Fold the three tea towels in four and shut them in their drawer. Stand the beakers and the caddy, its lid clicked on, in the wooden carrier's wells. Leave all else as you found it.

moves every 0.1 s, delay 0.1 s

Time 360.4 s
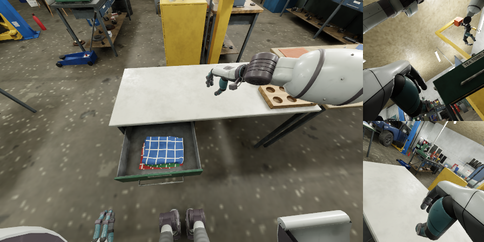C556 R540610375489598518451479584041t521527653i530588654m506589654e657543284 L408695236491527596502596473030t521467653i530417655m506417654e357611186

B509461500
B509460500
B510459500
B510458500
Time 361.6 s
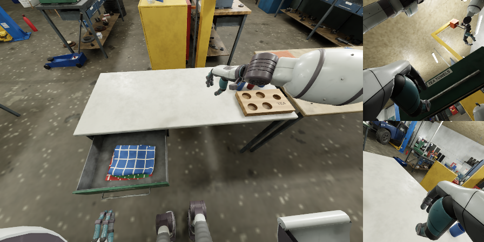C556 R540610375489598518451479584041t521527653i530588654m506589654e657543284 L408695236491527596502596473030t521467653i530417655m506417654e357610186

B508468499
B507471500
B506474500
B505477500
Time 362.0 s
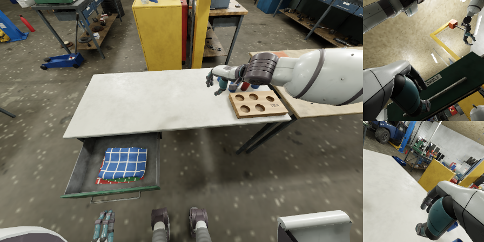C556 R540610375489598518451479584041t521527653i530588654m506589654e657543284 L408695236491527596502596473030t521467653i530417655m506417654e357610186

B504480500
B504484500
B503488500
B502491500
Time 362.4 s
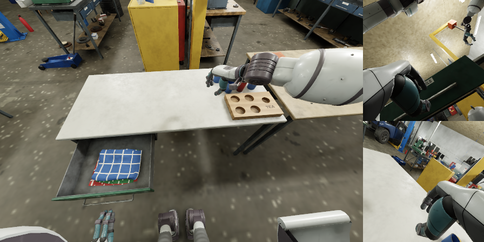C556 R540610375489598518451479584041t521527653i530588654m506589654e657543284 L408695236491527596502596473030t521467653i530417655m506417654e357610186

B501494500
hold
hold
hold
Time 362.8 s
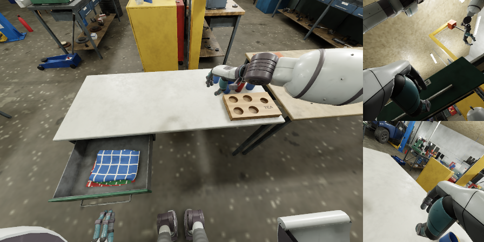C556 R540611375489598518451479584041t521527653i530588654m506589654e657543284 L408695236491527596502596473030t521467653i530417655m506417654e357610186

hold
hold
hold
L500500504
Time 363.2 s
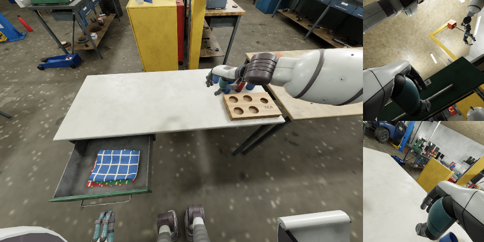C556 R540610375489598518451479584041t521527653i530588654m506589654e657543284 L408695236491527596503596473030t521467653i530417655m506417654e357610186

L499501510e500499497
L497502517e501498494
L497503520e501498492
L497502523e501499493
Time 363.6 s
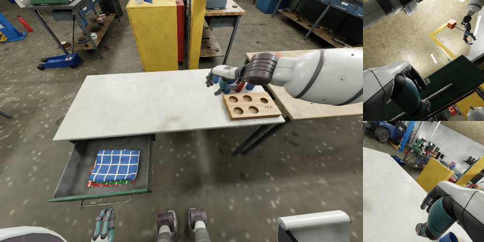C556 R540611375489598518451479584041t521527653i530588654m506589654e657543284 L407696240491527596502596473030t521467653i530417655m506417654e357610185

L497503521e502499492
L497502517e502499494
L498502510e502499495
L500501504e501499497
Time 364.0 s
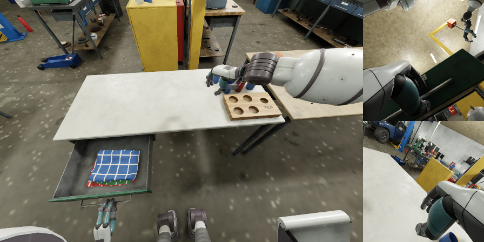C556 R540610375489598518451479584041t521527653i530588654m506589654e657543284 L406696249491527596502596473030t521467653i530417655m506417654e358610182

L500499502
hold
L500500500
Lt500498500i500503500m500501500
Lt500495500i500506500m500504500
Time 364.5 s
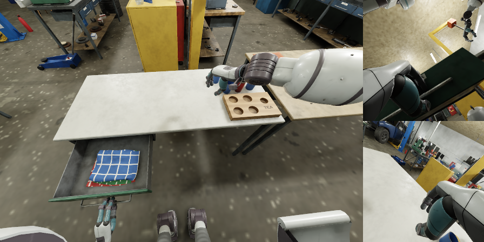C556 R540611375489598518451479584041t521527653i530588654m506589654e657543284 L406697250491527596503596473030t521467653i530417655m506417654e358610182

Li500506500
Lt500495500i500506499m500504500
Lt500496500i500506499m500504500
Lt500496500i500506500m500504500
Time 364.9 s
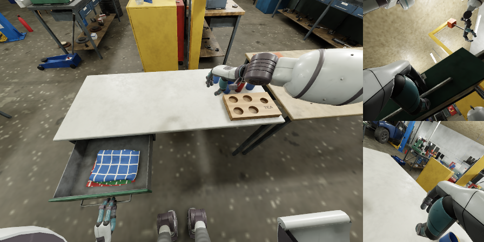C556 R540611375489598518451479584041t521527653i530588654m506589654e657543284 L406697250491527596503596473020t521463653i530423655m506420654e358610182

Lt500496500m500504500
Lt500496500i500504500m500504500
Lt499500500i500506500m500504500
Lt500501500m500504500
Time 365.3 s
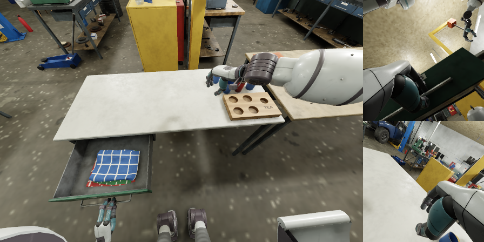C556 R540611375489598518451479584041t521527653i530588654m506589654e657543284 L406697250491527596503596473011t522459653i530429655m506425654e358610182

Li500505500m500504500
Lm500504501
Lm500505500
Lm500505500
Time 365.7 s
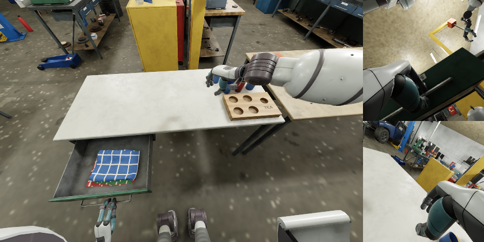C556 R540611375489598518451479584041t521527653i530588654m506589654e657543284 L406697250491527596503596473007t521460654i530435655m506430654e358610182

Lt500493499i500504499m500501499
Lt501482495i499511496m500503498
Lt503472490i499518492m501506496
Lt503472489i499519491m501507496
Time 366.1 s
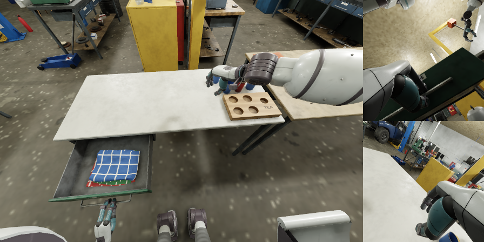C556 R540611375489598518451479584041t521527653i530588654m506589654e657543284 L406697250491527596503596473002t521457653i530436655m506434654e358610182

Lt503471489i499520491m501507497
Lt503472489
hold
hold
L500499502
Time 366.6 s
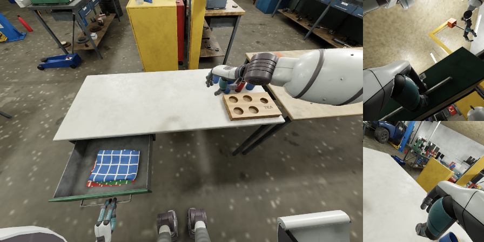C556 R540611375489598518451479584041t521527653i530588654m506589654e657543284 L406697250491527596503596473000t522455653i531438654m507437653e358610182

L499499507e500498495
L499498512e501498492
L499498516e500498496
L497498524t504473489i498515493
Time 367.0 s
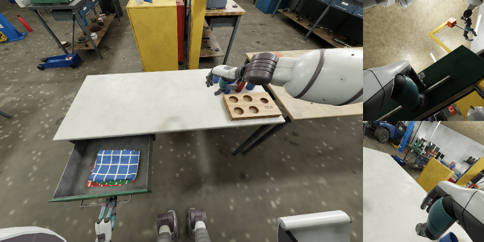C556 R540610375489598518451479584041t521527653i530588654m506589654e657543284 L406697253491527596503596473000t521454652i530443653m507441651e359610180

L496498535
L495499541
L495499543m500502499
L495499542
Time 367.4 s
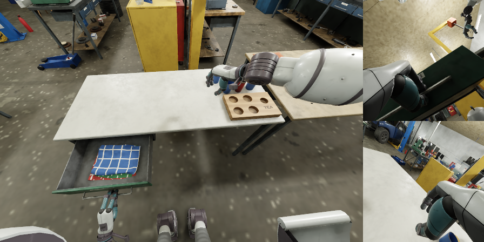C556 R540610375489598518451479584041t521527653i530588654m506589654e657543284 L405697263491527596503596473000t520454652i530443653m507441651e359611182

L494499542e497503517
L494499542e497503518
L494499543
L494499543
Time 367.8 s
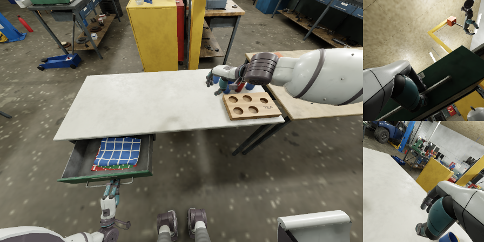C556 R540610375489598518451479584041t521527653i530588654m506589654e657543285 L404697277492527596503596473000t520454652i530443653m507442650e358613188

L494499542i499514493
L494499542
L494499543
L493499543e500505519
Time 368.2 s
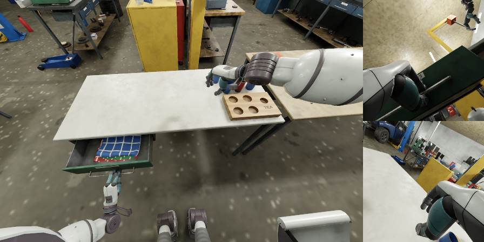C556 R540610375489598518451479584041t521527653i530588654m506589654e657543284 L402697291492527596503596473000t519454652i529443652m507442650e359615193

L493499543
L493499543
L493499543
L493499542
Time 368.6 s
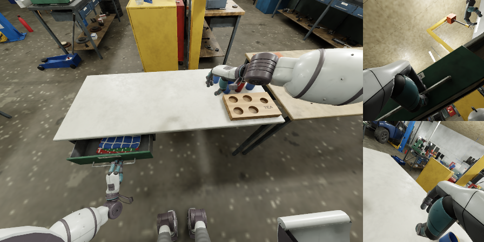C556 R540610375489598518451479584041t521527653i530588654m506589654e657543284 L401697305492527596503596473000t519454652i529443652m507442650e359617199

L493499541
L493499540e503506519
L493499538e502505519
L494499534
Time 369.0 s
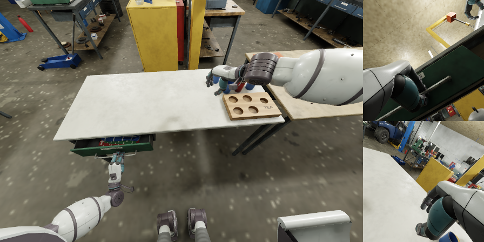C556 R540610375489598518451479584041t521527653i530588654m506589654e657543285 L400697319492527596503596473000t519454652i529443652m507442650e361620205

L494499530
L494499526
L494499523
L495499519
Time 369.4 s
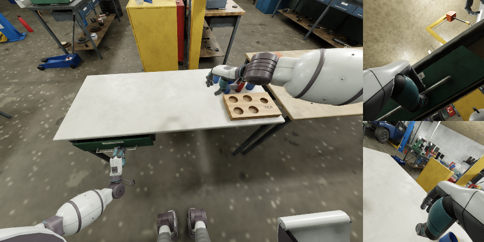C556 R540610375489598518451479584041t521527653i530588654m506589654e657543284 L399697327492527596503596473000t519454652i529443653m507442650e362622209

L495499517
hold
hold
hold
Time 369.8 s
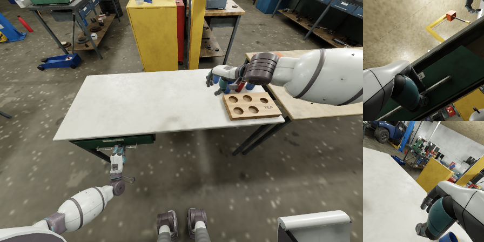C556 R540610375489598518451479584041t521527653i530588654m506589654e657543284 L399697330492527596503596473000t519454652i529443653m507442650e363622211

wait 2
L497499510
L497499513
L497499514
L497499514
L497499512
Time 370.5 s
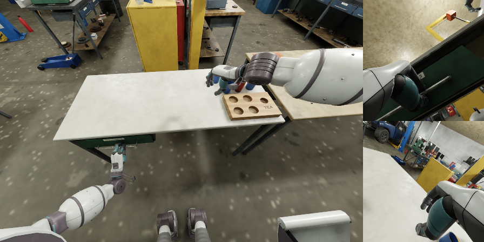C556 R540610375489598518451479584041t521527653i530588654m506589654e657543284 L399697332492527596503596473000t519454652i529443653m507442650e363623212

L497499511
hold
L497500511
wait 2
L498500507t503486496i500507497m500501500
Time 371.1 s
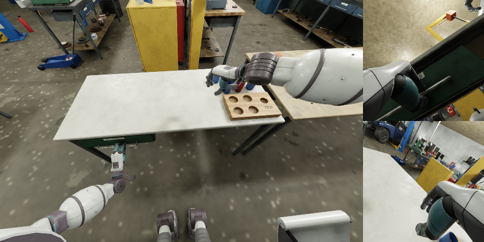C556 R540610375489598518451479584041t521527653i530588654m506589654e657543285 L399697333492527596503596473000t519454652i529443652m507442650e363623212

L499500503t501500500i500501500m500501500
L500500501t500501500i500499500m500499500
L500500498
L500501497t500499499i500497500m500498500
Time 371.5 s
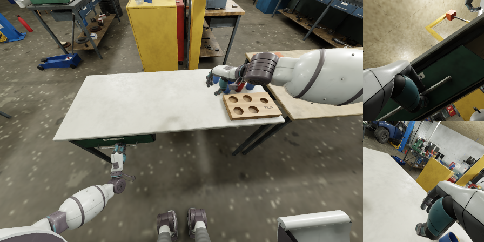C556 R540610375489598518451479584041t521527653i530588654m506589654e657543284 L399697332491527596503596473000t519457653i529443653m507442650e363623211

L500500496t500500499m500498500e498498501
L500500496t501504500i500492500m500490501
L500500497t502508501i500484501
Lt502513501i501478501m499483503
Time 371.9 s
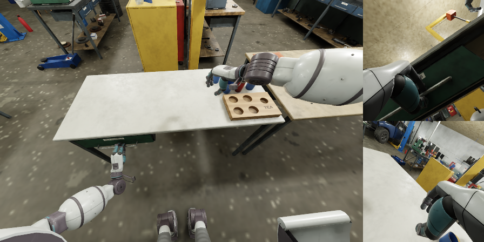C556 R540610375489598518451479584041t521527653i530588654m506589654e657543284 L399697331491527596503596473002t519458652i529437653m507436651e363623211

L500499499t502513501i501481501m499483503
L500499499t501512500i501486501m499483502
L500500498m500489501
Lt500503500i500495501
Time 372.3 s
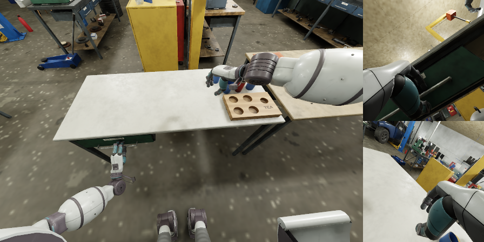C556 R540610375489598518451479584041t521527653i530588654m506589654e657543284 L399697330491527596503596473037t521473653i530415654m506416654e363623211

Lt500499500i500496500
Li500498500
Lt500498500
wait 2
L500500500
L500500499
L501500495
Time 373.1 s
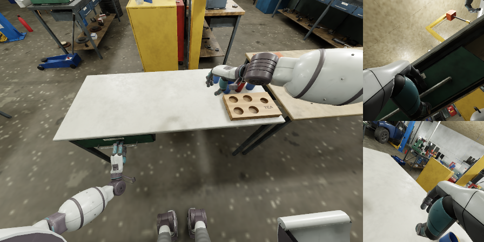C556 R540610375489598518451479584041t521527653i530588654m506589654e657543284 L399697330491527596503596473041t521473653i530411654m506412654e363623211

L501499491
L502499484i500501500
L502498480
L503500477
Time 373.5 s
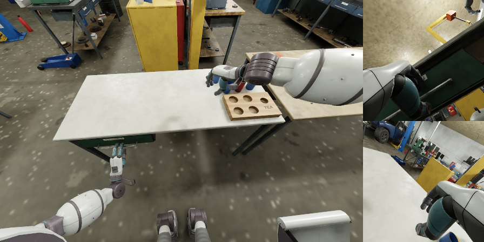C556 R540610375489598518451479584041t521527653i530588654m506589654e657543284 L400697325491527596503596473041t521473653i530411655m506412654e362622209

L502499478
L502499483
L501499489
hold
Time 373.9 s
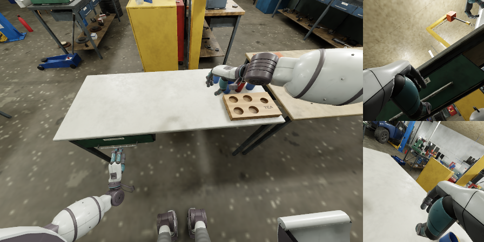C556 R540610375489598518451479584041t521527653i530588654m506589654e657543284 L400696317491527596503596473040t521473653i530412654m506412654e361620204

L500501498
hold
hold
L503491497498503500500t500502500i500498500m500497500
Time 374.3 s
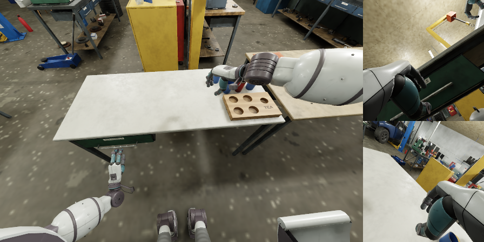C556 R540610375489598518451479584041t521527653i530588654m506589654e657543284 L400696316491527596503596473040t521473653i530412654m506412654e361620203

L507482493496506501500t500505500i500494500m500494500e479476499
L510470490494511501500t500509500i500491500m500491500
L512463489492514501500t500511500i500489500m500489500
L513458490491516501500t500511500i500489500m500489500
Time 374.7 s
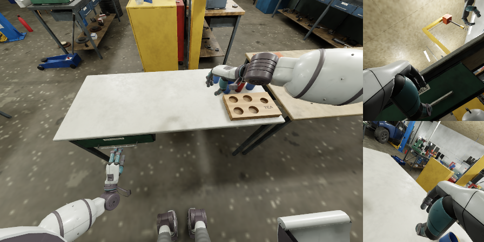C556 R540610375489598518451479584041t521527653i530588654m506589654e657543284 L404688313500533594499594467053t521479653i530405655m506405654e354612203

L514457493492516501500t500511500i500489500m500489500
L513458496492516501500t500511500i500490500m500490500
L512458499492516501500i500493500m500493500
L512457503491516501500
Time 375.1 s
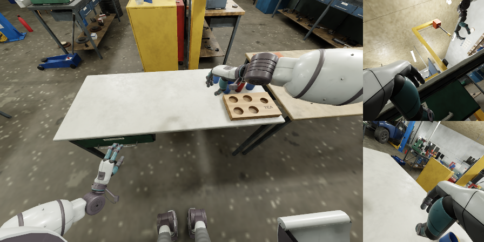C556 R540610375489598518451479584041t521527653i530588654m506589654e657543284 L410672310519545587489589456080t521492653i530392655m506392654e340590203

L512457506490515502500
L512456510489513505500
L511456514488512506500
L511455519488512506500
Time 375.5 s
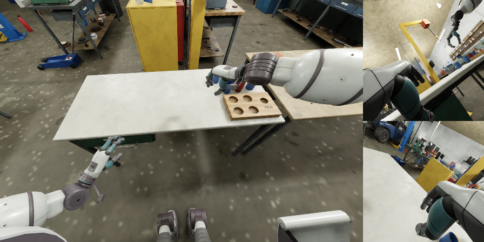C556 R540610375489598518451479584041t521527653i530588654m506589654e657543284 L416655312531559575475581447085t521495653i530390655m506390654e331567207

L511455523488512506500
L510456526488512507500
L508458529488511507500
L507462531488511506500
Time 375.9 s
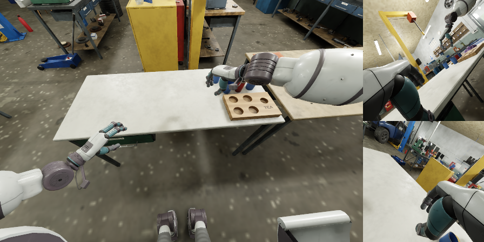C556 R540610375489598518451479584041t521527653i530588654m506589654e657543284 L420638321536574558459568439085t521495653i530390655m506390654e328548211

L507465533488510507500
L506468537487506509500
L505469541487501510500
L504472545487499510500
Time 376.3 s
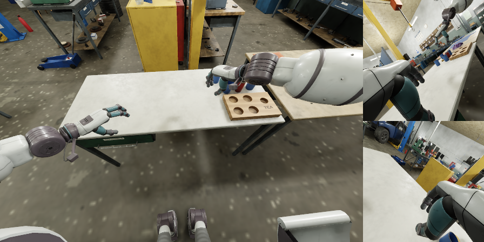C556 R540610375489598518451479584041t521527653i530588654m506589654e657543284 L423625334532586539445550434085t521495653i530390655m506390654e327545213

L502475549488499510500
L502478551488500510500
L501481551488500510500
L501485548490500509500
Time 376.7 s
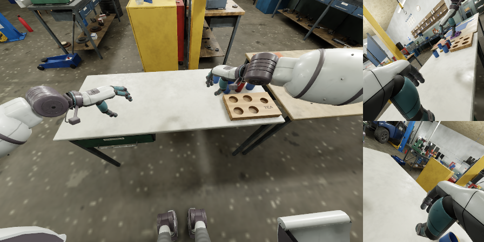C556 R540610375489598518451479584041t521527653i530588654m506589654e657543284 L424616353520595523439530426085t521495653i530390655m506390654e331566226

L501488542492500508500
L500492531494499506500
L500494521496499504500
L499497510498500503500
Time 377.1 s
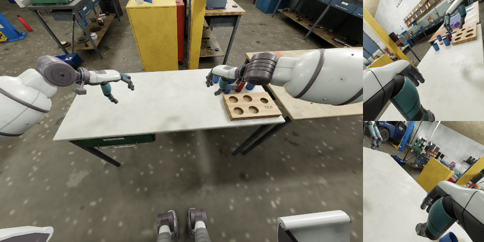C557 R540611375489598518451479584041t521527653i530588654m506589654e657543284 L424611368510599512437516424085t521495653i530390655m506390654e339579247

hold
hold
L500501500
hold
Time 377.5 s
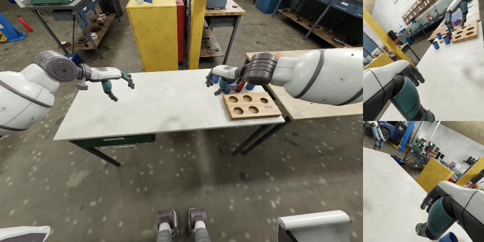C556 R540610375489598518451479584041t521527653i530588654m506589654e657543284 L424611370509599511437514424085t521495653i530390655m506390654e341580252

B500499500
B500496500
B501493500
B501490500
B502487500
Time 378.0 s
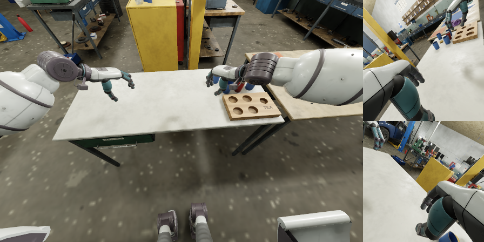C556 R540610375489598518451479584041t521527653i530588654m506589654e658543284 L424611370509599511437514424085t521495653i530390655m506390654e341580252

B502484500
B502482500
B502479500
B502476500
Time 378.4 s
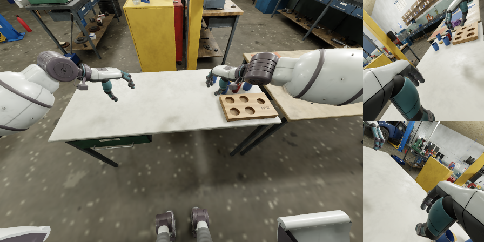C556 R540610375489598518451479584041t521527653i530588654m506589654e657543284 L424611370509599511437514424085t521495653i530390655m506390654e341580252

B503474500
B503472500
B504470500
B504467500
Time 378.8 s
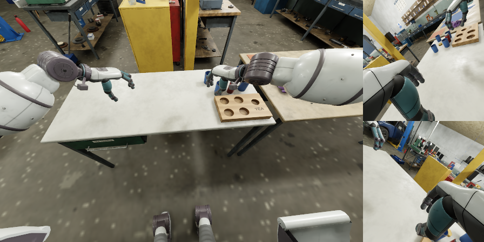C556 R540610375489598518451479584041t521527653i530588654m506589654e657543284 L424611370509599511437514424085t521495653i530390655m506390654e341580252

B504465500
B503464500
B504463500
B504461500
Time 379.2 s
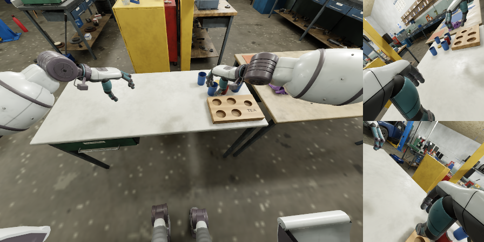C556 R540610375489598518451479584041t521527653i530588654m506589654e657543284 L424611370509599511437514424085t521495653i530390655m506390654e341580252

L500500500 B504460500
B504459500
B505458500
B505457500
